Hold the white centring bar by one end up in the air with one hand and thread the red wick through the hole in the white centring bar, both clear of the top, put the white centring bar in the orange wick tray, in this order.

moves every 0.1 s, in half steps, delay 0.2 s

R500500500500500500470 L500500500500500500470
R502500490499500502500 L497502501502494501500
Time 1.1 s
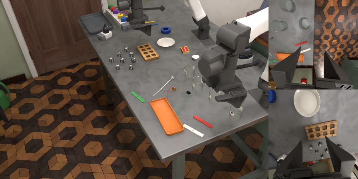C540 R502683584503600500526499403075 L572671430502600502527501404075

R505498472497498503500 L495506502504484502500
R510496454493496506500 L490512502506474500500
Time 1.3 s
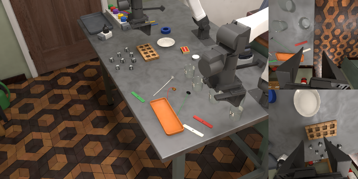C540 R502683584503600500526499403053 L572671430502600502527501404051

R514492441492496510500 L486516503509466499500
R516488435492496510500 L483520504511462500500
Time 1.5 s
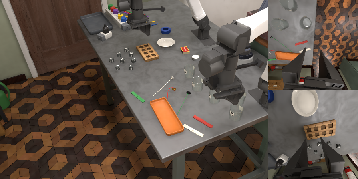C540 R502683581502600499526499404045 L571672431501600503533503406045

R516486435491496511500 L481518503510462502500
R516486435489496511500 L481518503511462500500
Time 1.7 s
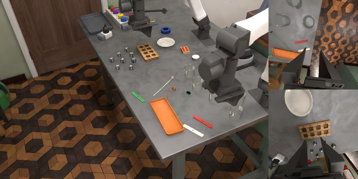C540 R504683575499600497528497404045 L570673431501600506544505410045

R516484435489496511500 L483518504513462499500
R517486433490496509500 L484518502513460499500
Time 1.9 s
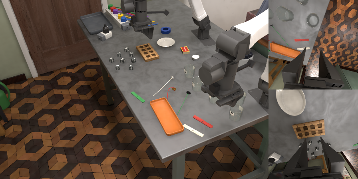C540 R505683569496600494530496405045 L568674431498600509555508417045

R519486434490496509500 L483518499512460498500
R519484434489496511500 L483518499512462498500
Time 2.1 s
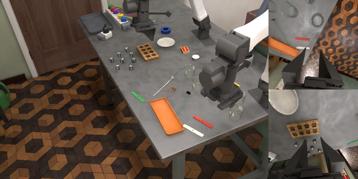C540 R506682563494599491531494405045 L566676432497599513565511425045

R517482431488496513500 L483518499513462499500
R517484431489496511500 L484518498514462497500
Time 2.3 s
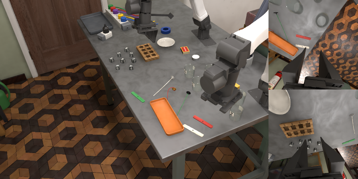C540 R508681557491599489533492406045 L565677432496599515574513434045

R518488436490496509500 L483518495514462497500
R514486434489496511500 L483518495514462497500
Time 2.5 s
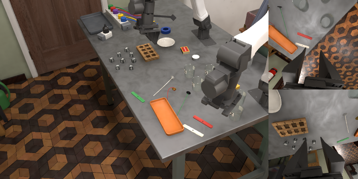C540 R510680550488598485535490407045 L563678431493598518582516445045

R512484429488496513500 L481516494514460497500
R513484427488496513500 L480516496515462495500
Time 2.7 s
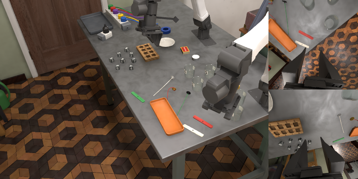C540 R512680544487598483536489407045 L561679431492597521588517456045

R513488432488496513500 L480516496515462495500
R512494434491496511500 L481518494515462495500
